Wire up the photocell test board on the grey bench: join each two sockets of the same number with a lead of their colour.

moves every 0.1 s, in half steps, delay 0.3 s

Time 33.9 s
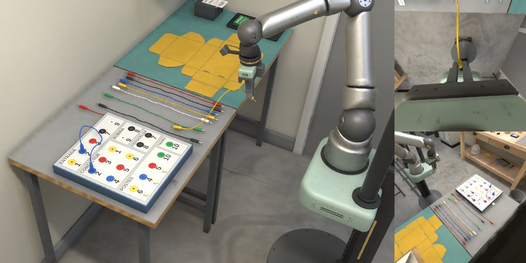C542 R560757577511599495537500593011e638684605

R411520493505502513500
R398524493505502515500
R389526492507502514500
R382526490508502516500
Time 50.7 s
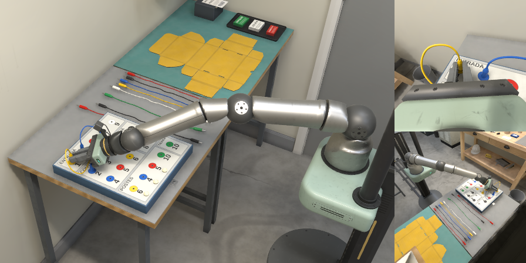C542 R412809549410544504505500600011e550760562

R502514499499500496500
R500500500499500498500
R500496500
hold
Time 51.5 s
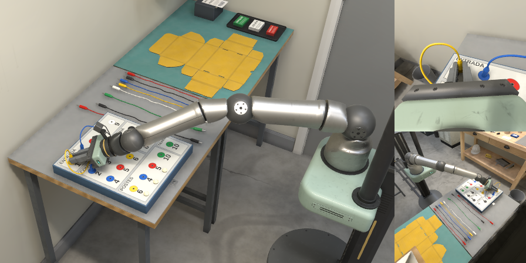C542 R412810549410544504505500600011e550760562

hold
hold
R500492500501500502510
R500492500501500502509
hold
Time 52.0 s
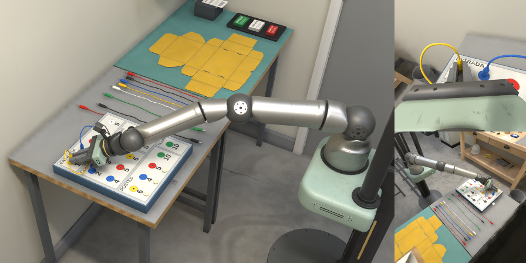C542 R411810549411544504505500600011e550760562

hold
R504500499
R510496499
R521490499
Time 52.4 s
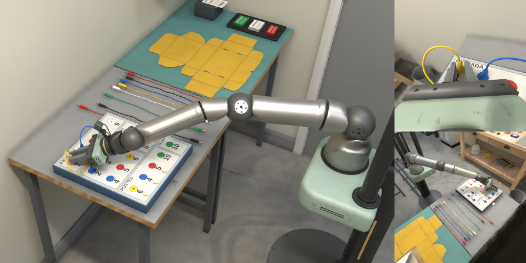C542 R411809550410544504505500600020e550759562

R537482498
R552466499499500498500e520414546
R565448499500502494500e530398545
R573440504500504487500e535392534
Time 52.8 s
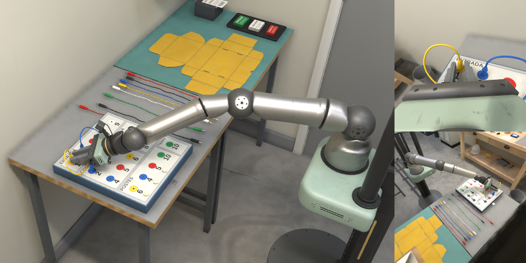C542 R414808549410544504505500600020e551755565

R577438514498504482500
R579450534498506477500
R584470558496508472500
R586488576495510468500
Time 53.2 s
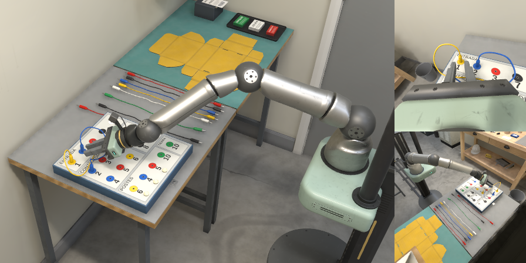C542 R427798549412547506506500600020e557734575

R586494582497510467500
R586496584496508465500
R587498586494508466500e550478571
R587498586493510467500
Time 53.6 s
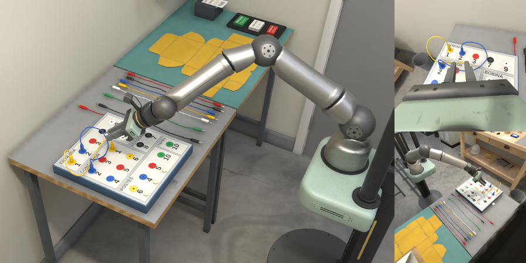C542 R445790561423563509512500599020e568714581

R586500584493510467500
R588502584493510467500
R588508584491510467500
R588512584490510465500
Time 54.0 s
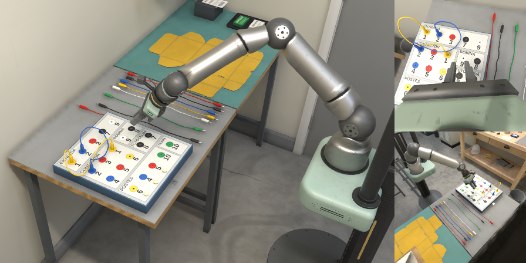C542 R465789579441580512519500598020e580707595

R586514584490510465500
R586512582489510468500
R588512582489508468500
R588512582489508468500
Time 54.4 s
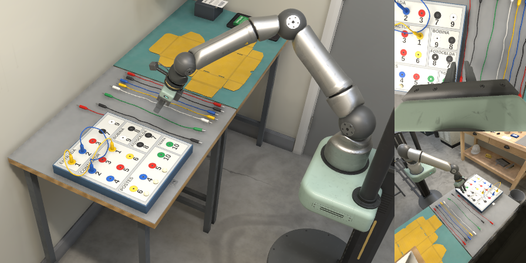C542 R485790597464593511527499596020e590706606

R588512582487510469500
R588510584487510469500
R588510582489510468500
R587510580487510469500
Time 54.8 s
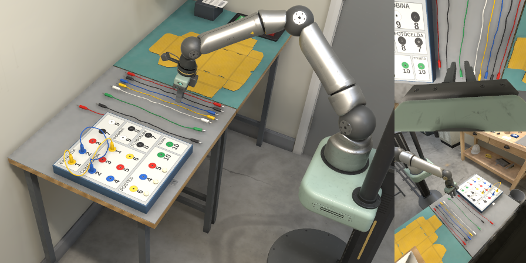C542 R504793615487599505533500594020e598708615

R586510578487510469500
R581516569488510470500
R568526548490508476500
R548532528492504482500
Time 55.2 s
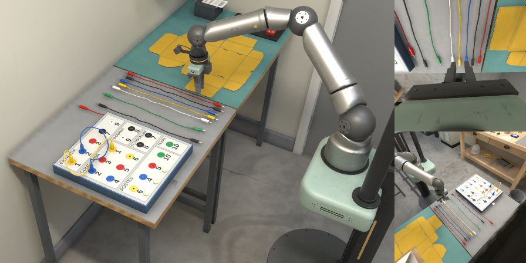C542 R524795633511599495540500591020e603712622

R525528510496502489500
R509520501498502494500
R504508499
R502502499
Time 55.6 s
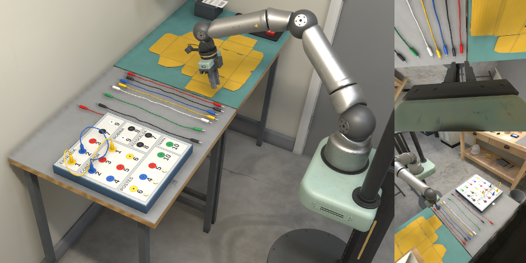C542 R539800644528595485546500589020e605719627

hold
hold
hold
hold
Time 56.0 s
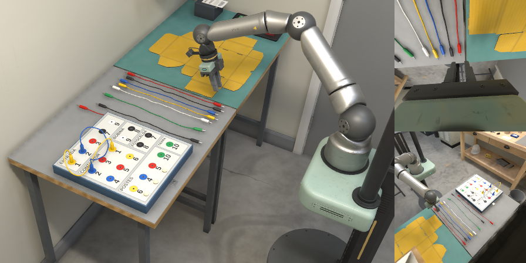C542 R540803645530594484546500589020e604720628

R500502500
R500504500
hold
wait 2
R500508500496500495500
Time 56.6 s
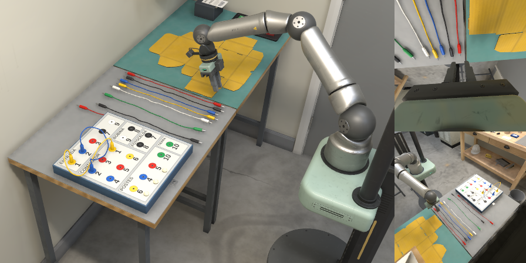C542 R540803645530594484546500589020e604720628

R499516498494500487500
R497528499488500477500
R498534501485500469500
R496540501484500467500
R498536501486500471500
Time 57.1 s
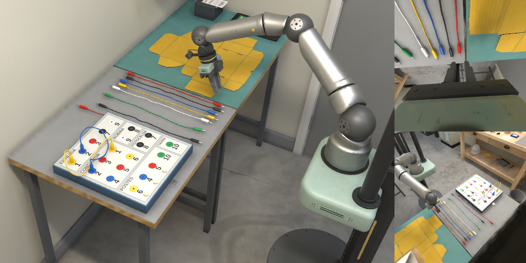C542 R540805644534592482547500589020e602723628

R501534497487500475500
R503532497491500480500
R505532496494500489500
R509530495499500496500
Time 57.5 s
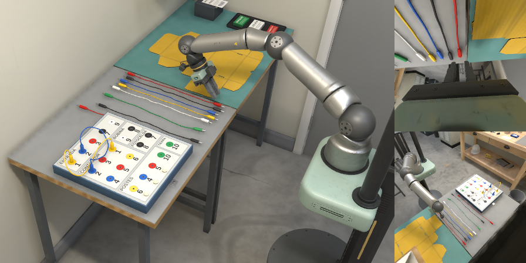C542 R539813645554579471547500588020e587742626

R509524497
R506514498500500500500
R502506499
R500502500
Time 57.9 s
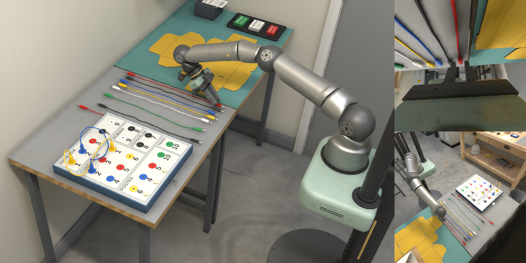C542 R541820644561572467547500588020e582752624

R500502500500500500480
hold
R500500500
hold
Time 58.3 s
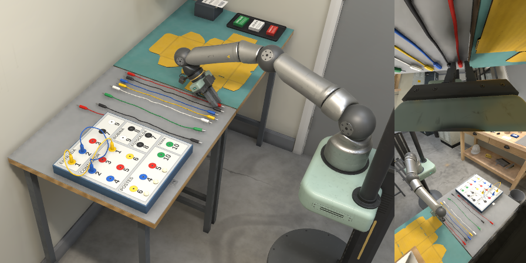C542 R541822643561572467547500588020e583752624

hold
hold
R501488496
R502474487
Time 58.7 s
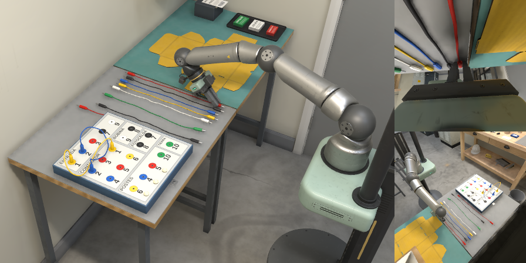C542 R541822643561572467547500588011e583752624

R506456475501500502500
R508444461501500504500
R511440447503500508500
R513446434506500511500
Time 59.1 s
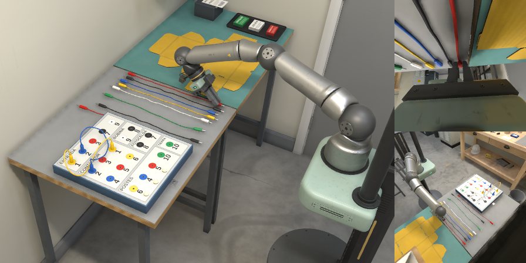C542 R542819642561572467547500588011e584749625

R515446421507500514500e556406497
R518446411508500518500
R518444407509500520500
R520440404509500520500
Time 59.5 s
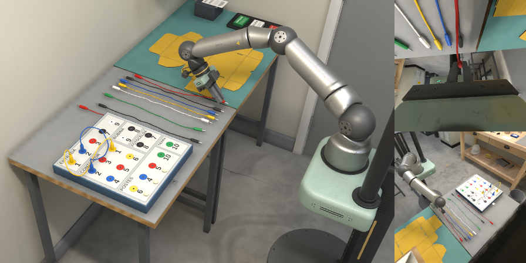C542 R544807631557576470546500589011e592731626

R519440402509498520500
R519440402509498520500
R517440403509500520500
R517440403509500520500e555426445
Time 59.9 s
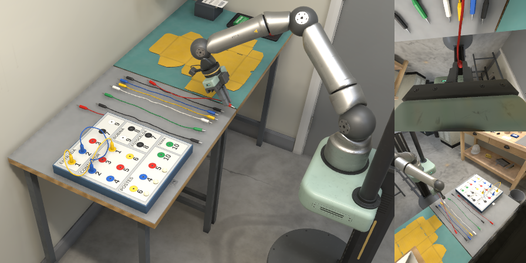C542 R548795611546586477546500589011e604710621

R519440402509498520500e557450468
R518440405509498520500e556468485
R517440407509500520500e549478489
R517442407509500520500e540486494
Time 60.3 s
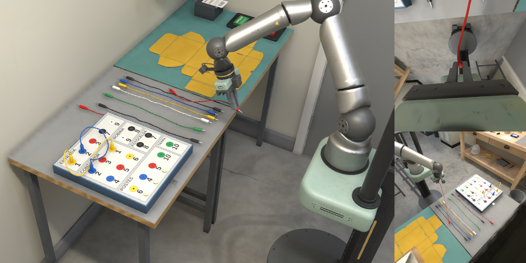C542 R552782589532593484545499589011e616691609

R508452419507498519500e527484486
R492464435506498517500e506490487
R464482457507498514500e476504498
R433498477505498515500e451508494
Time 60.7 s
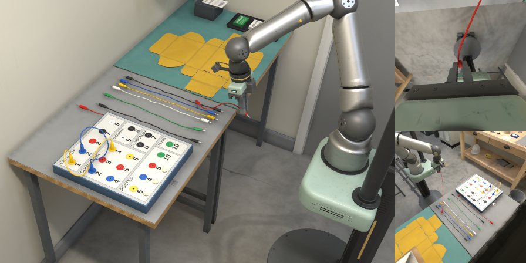C542 R556769568517598492544499590011e627685605

R407512488506498517500e437510484
R392516493508498518500e428514481
R382520496509498520500e421520481
R376520497510498522500e421526479
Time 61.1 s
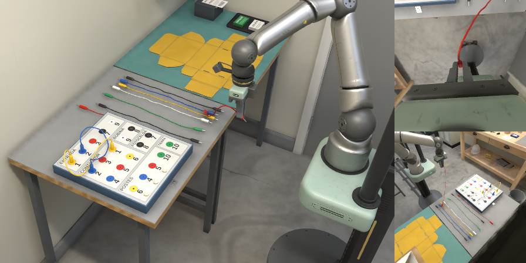C542 R549764558505600498543500590011e622685603

R375520495510498522500e421530479
R376520497510498522500e425530473
R376520497510498522500e429530465
R376520497510496522500e429536465
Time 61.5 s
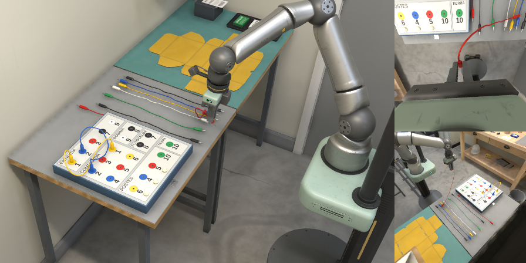C542 R524768557491600504542500591011e605690599

R376518497510496522500
R376518497510498522500
R375520495508498523500
R376520497508498523500
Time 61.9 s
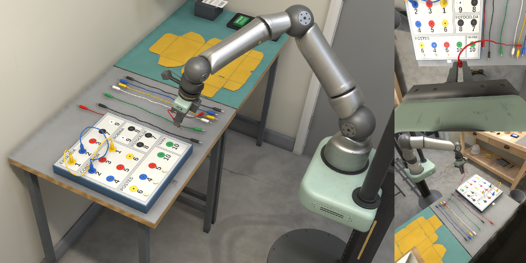C542 R497773556476597510540500592011e588697592

R376518497510498522500
R378518496510496522500
R382518496510496522500
R389522498508498523500
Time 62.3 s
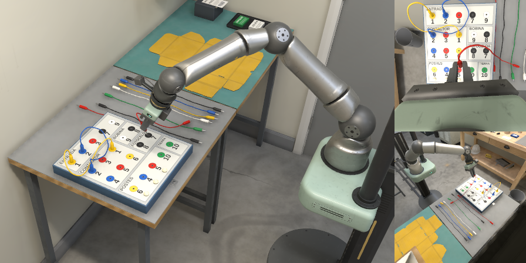C542 R470777555462591516539501592011e573709584

R415534498507498521500
R445548500509498520500
R475564500509500520500
R494576500507500519500
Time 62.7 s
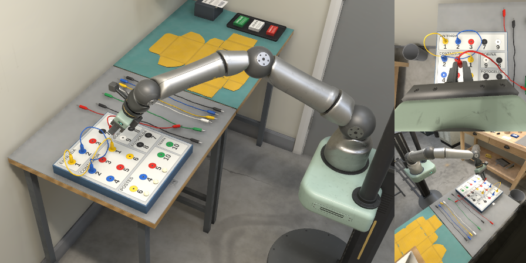C542 R444781553448583520537500593011e560724572

R503572501505500513500
R503560501503500509500
R502546499502500506500
R503532501
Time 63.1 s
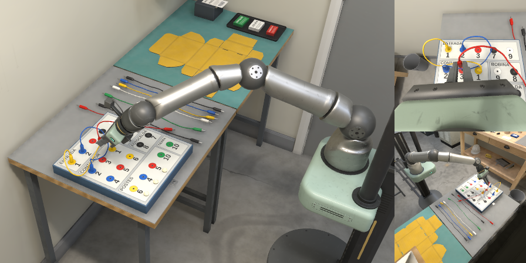C542 R437794553436573524536500593011e557730569

R501524502
R500522500
R500516500
R499510498
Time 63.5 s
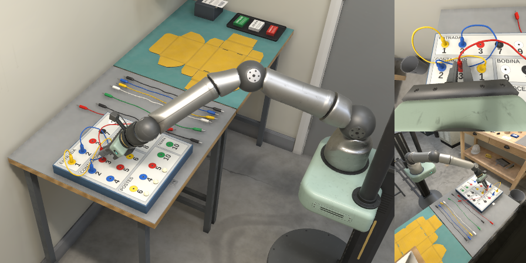C542 R438805553433570526536500593011e556733569

R500508500
R500508500
hold
hold
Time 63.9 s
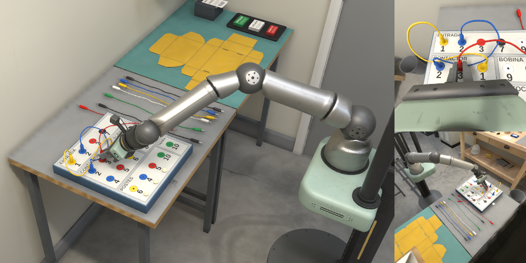C542 R438808553433569526536500593011e555734569

hold
R502516499
R504526499501500496500
R504530499
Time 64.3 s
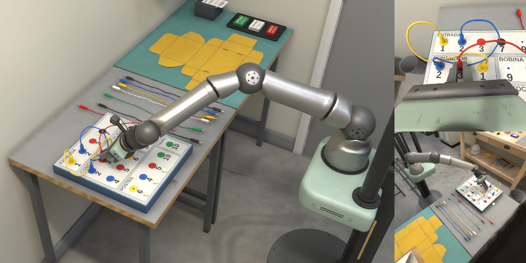C542 R438808553433569526536500593011e555734569

R504536499
R504536499
R504534499497500492500
hold
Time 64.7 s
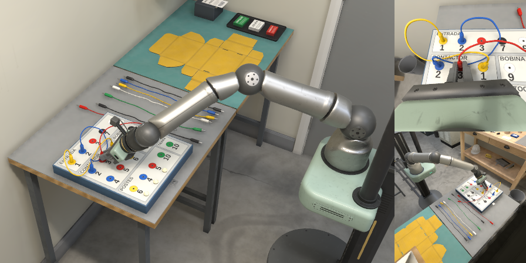C542 R438809553433569526536500593011e555735568

hold
R504520499
R502508499
R502488499499500496500
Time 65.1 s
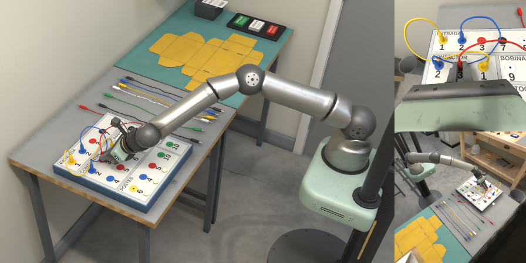C542 R438810553432568526536500593011e555735568

R502470499
R501462497
R503466497501500502500
R511496494
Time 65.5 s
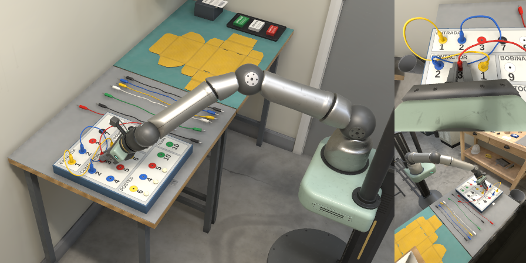C542 R438810553433570526536500593011e555735569

R515512495
R502510499
R486508509
R475506513
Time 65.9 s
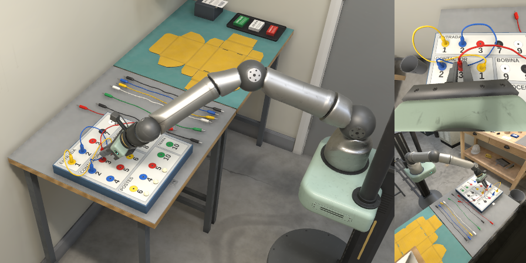C542 R439805552433570526536500593011e556732569

R469502515
R471500514
R480498509
R500496500
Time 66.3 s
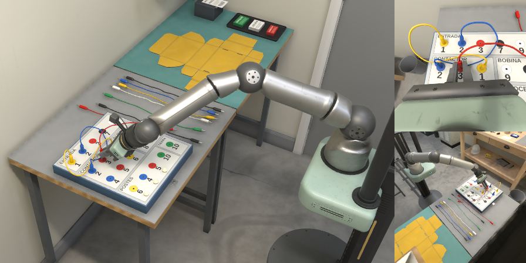C542 R437806553433570526536500593011e555734568

R518496492
R526496489
R523500488
R514508491
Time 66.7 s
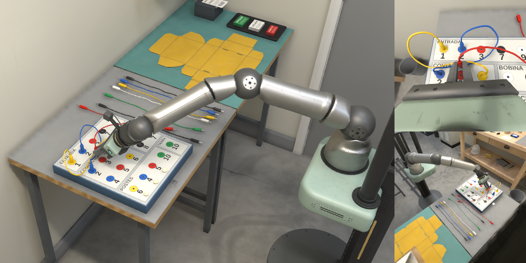C542 R433806555433570526536500593011e554738568

R506512498
R500516500
R500514500
hold
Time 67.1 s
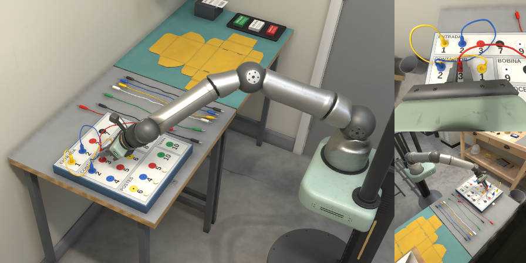C542 R437806553433570526536500593011e556733568

hold
R499508498
hold
hold
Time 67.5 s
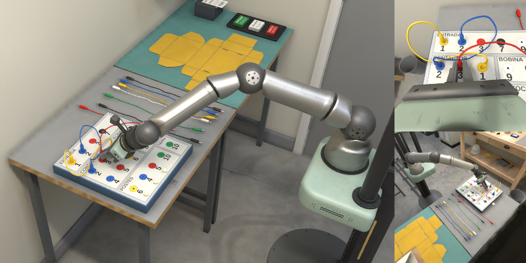C542 R438808553433569526536500593011e555734568

R502518499499498496500
R504528499
R504532499499500496500
R504536499
R504536499
hold
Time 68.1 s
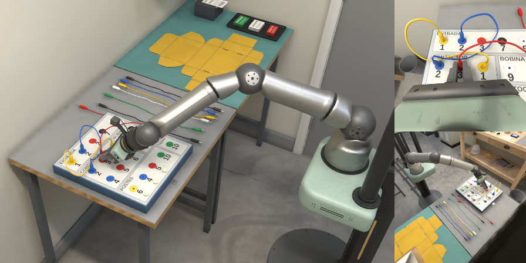C542 R438809553432569526536500593011e555735569

hold
hold
R502512499499500496500
R500500500499500498500
R498496501
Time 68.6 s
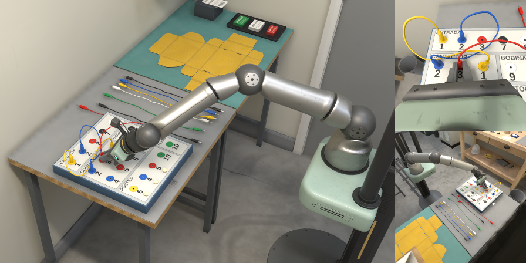C542 R438810553432569526536500593011e555735568

hold
hold
R500496500501500502510
R500496500501500502509
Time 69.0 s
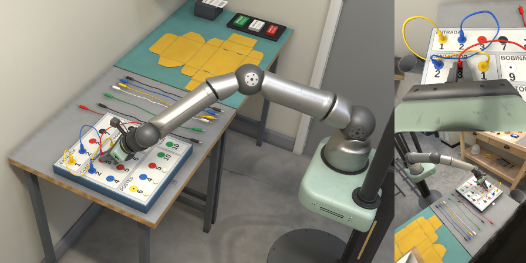C542 R438810553433570526536500593011e555735568

hold
hold
R501500497
R507494495
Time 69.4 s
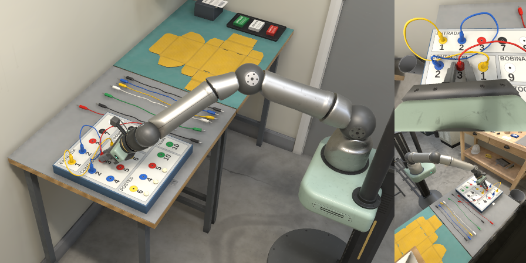C542 R438810553433569526536500593020e555735568

R515484495e508482510
R528466490
R542450486499500498500
R548430481498498494500
R551420482497496491500
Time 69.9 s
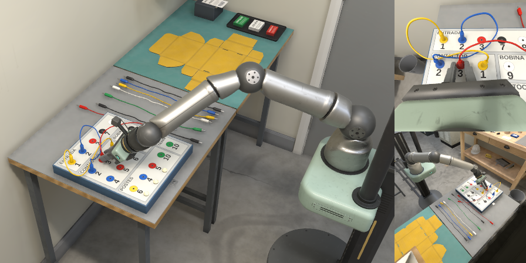C542 R439808552433569526536500593020e556733569

R552428497497492484500
R554446515495488474500
R554476547493484462500
R556500569492478454500
